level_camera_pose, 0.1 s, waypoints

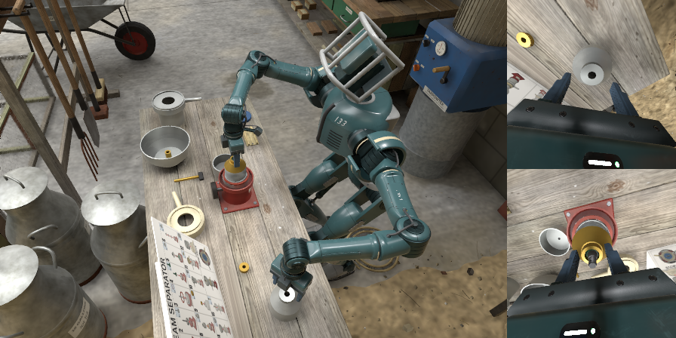R -61 922 898, 0 100 0, 25 0 -97, 48. L 109 998 437, -2 100 0, 79 1 -62, 73. Base. Camera 1854, 1 74 68, 100 -1 0
R485730475500600500525500403048 L527749359498600500579501438073 B500500500

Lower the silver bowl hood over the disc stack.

R485728474500600500525500403048 L527751359498600500578501438073 B499500500
